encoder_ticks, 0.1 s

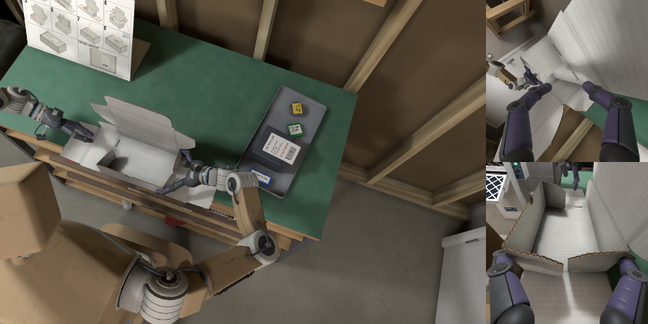R joints 48 41 -58 86 -53 22 122, 397 -97 46, 1 88 -47, 100 -1 0, 126, tips 0 -85 138, 0 82 140. L joints 74 55 -99 88 -29 38 11, 407 191 60, 3 -86 -52, 54 45 -71, 50, tips 0 34 146, 0 -33 147. Torso joints 491. Base. Camera 39 -370 1230, 37 3 -93, 32 -94 9
2589,2511,1384,3025,1440,2294,3440,126,0,-85,138,0,82,140,2888,2678,920,3052,1722,2483,2168,50,0,34,146,0,-33,147,491,0,0,2048

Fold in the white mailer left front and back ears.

2588,2510,1381,3022,1440,2294,3435,126,0,-73,144,0,59,148,2917,2622,856,2892,1747,2607,1929,50,0,34,146,0,-33,146,491,0,0,2048
